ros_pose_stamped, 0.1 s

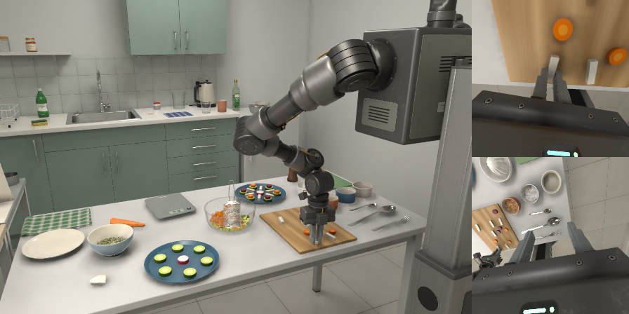R 500 -259 372, 0 0 -100, -3 -100 0, 60. L 265 185 28, 0 0 -100, -17 -99 0, 12. Base. Camera -655 866 665, 88 -37 -29, -39 -92 -1
right_pose: {position: {x: 0.4999, y: -0.2593, z: 0.3717}, orientation: {x: 1.000, y: -0.015, z: 0.000, w: 0.000}}
right_gripper: {position: 0.0603}
left_pose: {position: {x: 0.2651, y: 0.1847, z: 0.0278}, orientation: {x: -0.996, y: 0.084, z: 0.001, w: 0.001}}
left_gripper: {position: 0.0119}
base: {forward: 0.0000, left: 0.0000, turn_left: 0.000}

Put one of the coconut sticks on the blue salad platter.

right_pose: {position: {x: 0.4999, y: -0.2593, z: 0.3718}, orientation: {x: 1.000, y: -0.015, z: 0.000, w: 0.000}}
left_pose: {position: {x: 0.2687, y: 0.2026, z: 0.0566}, orientation: {x: -0.999, y: 0.053, z: 0.000, w: 0.001}}
left_gripper: {position: 0.0095}
